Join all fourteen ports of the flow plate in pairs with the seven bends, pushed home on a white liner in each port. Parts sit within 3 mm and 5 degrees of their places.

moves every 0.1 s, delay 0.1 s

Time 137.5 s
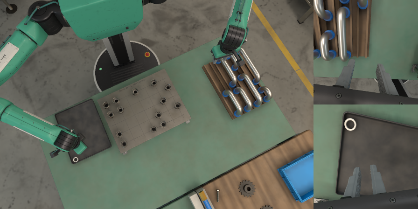C576 R401786273500600500427500568019e320711314 L567751368500600500405500468042e591709457

R525486547
R525486546e512492493
R525486546
R525486546
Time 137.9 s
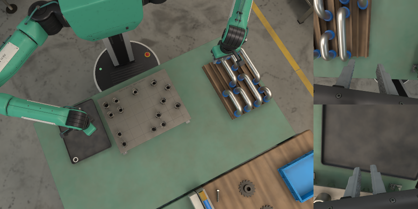C576 R412780293500600499427500569019e323708313 L567751368500600500405500468042e591709457

R524489545
R524495545
R520501538
R513506526e518502492
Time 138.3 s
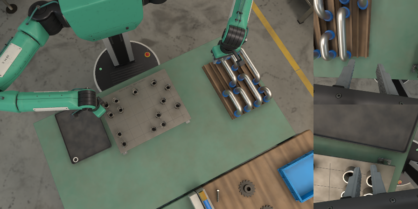C576 R423776313500600500427500569019e331707308 L567751368500600500405500468042e591709457

R506506513e511500496
R502502505e505500498 Le501500498
R499500502500500500500
hold
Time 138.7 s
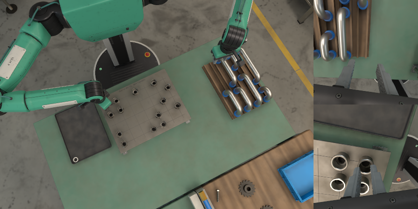C576 R427778320500600500427500569019e337707306 L567751368500600500405500468042e591710456

hold
R499499500
R499499499500500500516
R495499493
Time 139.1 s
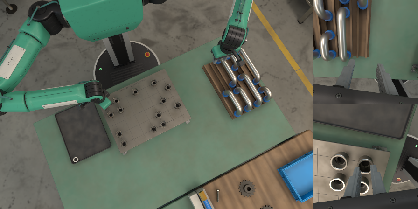C576 R427778321500600500427500569019e337707306 L567751368500600500405500468042e591709457

R489499485
R481499472
R475501461
R473505455
